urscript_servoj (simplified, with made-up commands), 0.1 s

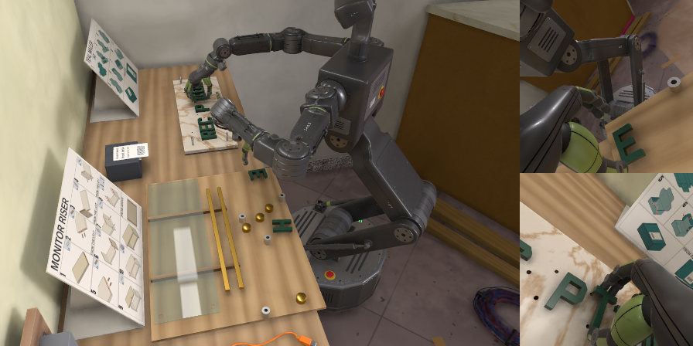R joints 86 0 -86 51 80 -54 8, 625 98 52, 0 0 -100, 72 69 0, 52, tips 15 13 124, 24 79 126, 7 80 125, -10 43 56, -22 42 51. L joints 78 103 -75 126 129 -103 -107, 181 372 90, -1 0 -100, 70 71 -1, 70, tips 15 -5 125, 24 -89 125, 6 -89 125, -10 -40 66, -21 -39 59. Torso joints 327. Base. Camera -381 1338 984, 38 -66 -65, -86 -51 1
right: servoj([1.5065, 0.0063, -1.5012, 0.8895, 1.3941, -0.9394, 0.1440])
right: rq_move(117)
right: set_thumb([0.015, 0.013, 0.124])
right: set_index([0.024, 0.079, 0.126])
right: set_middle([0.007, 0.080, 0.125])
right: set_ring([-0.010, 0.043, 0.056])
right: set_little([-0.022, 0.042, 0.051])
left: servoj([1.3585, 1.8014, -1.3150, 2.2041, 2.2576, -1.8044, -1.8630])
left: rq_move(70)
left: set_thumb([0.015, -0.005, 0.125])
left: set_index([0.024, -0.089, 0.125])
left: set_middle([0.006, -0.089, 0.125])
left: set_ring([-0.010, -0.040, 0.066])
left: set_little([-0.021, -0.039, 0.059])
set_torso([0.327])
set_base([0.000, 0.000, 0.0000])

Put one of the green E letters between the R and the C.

right: servoj([1.5061, 0.0121, -1.5007, 0.8960, 1.3930, -0.9397, 0.1452])
right: rq_move(156)
right: set_thumb([0.017, 0.043, 0.118])
right: set_index([0.023, 0.063, 0.123])
right: set_middle([0.006, 0.065, 0.122])
right: set_ring([-0.010, 0.042, 0.056])
right: set_little([-0.021, 0.042, 0.051])
left: servoj([1.3580, 1.8014, -1.3150, 2.2074, 2.2579, -1.8019, -1.8604])
left: rq_move(69)
left: set_thumb([0.015, -0.004, 0.125])
left: set_index([0.023, -0.089, 0.125])
left: set_middle([0.006, -0.090, 0.125])
set_base([0.000, 0.000, -0.0004])
